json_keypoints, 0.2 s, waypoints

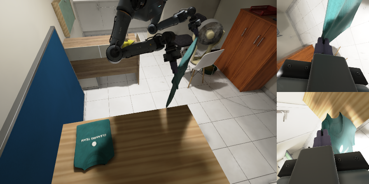R 436 -322 1297, 53 -29 -80, -85 -8 -53, 4. L 388 291 1282, 53 0 -85, -84 -9 -53, 4. Base. Camera 608 -1005 1838, -37 56 -75, 83 56 1
{"right": {"points": [372.2, -286.5, 1392.5, 445.5, -320.7, 1303.0, 425.5, -322.7, 1290.5]}, "left": {"points": [323.8, 291.3, 1383.8, 377.4, 290.0, 1275.7, 398.1, 292.1, 1288.7]}, "base": [0.0, 0.0, 0.000]}

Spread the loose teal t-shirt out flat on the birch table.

{"right": {"points": [357.5, -275.0, 1397.7, 430.1, -309.5, 1308.1, 413.4, -310.6, 1297.2]}, "left": {"points": [326.4, 305.3, 1394.0, 383.7, 305.7, 1288.0, 402.1, 306.8, 1300.2]}}
